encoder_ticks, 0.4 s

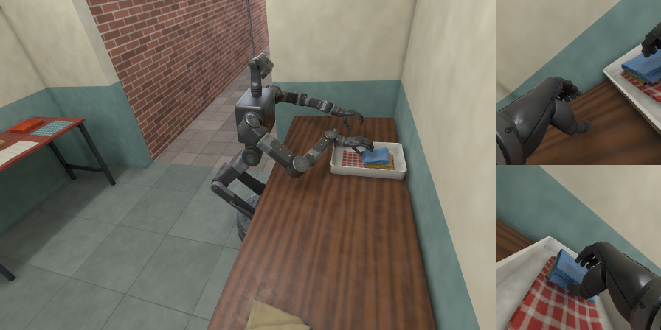R joints 56 14 -71 88 -20 -66 80, 633 14 71, 64 5 -77, 77 0 64, 47, tips 15 16 124, 21 78 125, 4 77 125, -13 78 121, -28 81 109. L joints 47 53 -51 116 11 -58 64, 572 230 113, 50 -5 -87, -87 0 -50, 59, tips 15 -10 125, 21 -84 126, 4 -84 126, -13 -84 122, -27 -86 109. Torso joints 252. Base. Camera 499 -1392 986, -32 75 -58, 94 30 -13
2691,2203,1239,3049,1818,1295,2958,47,15,16,124,21,78,125,4,77,125,-13,78,121,-28,81,109,2588,2657,1469,3373,2174,1389,2773,59,15,-10,125,21,-84,126,4,-84,126,-13,-84,122,-27,-86,109,252,0,0,2048

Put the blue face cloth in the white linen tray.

2686,2199,1238,3029,1808,1311,2968,47,15,16,124,21,78,125,4,77,125,-13,78,121,-28,81,109,2587,2657,1469,3372,2174,1389,2773,59,15,-10,125,21,-84,126,4,-84,126,-13,-84,122,-27,-86,109,252,0,0,2048
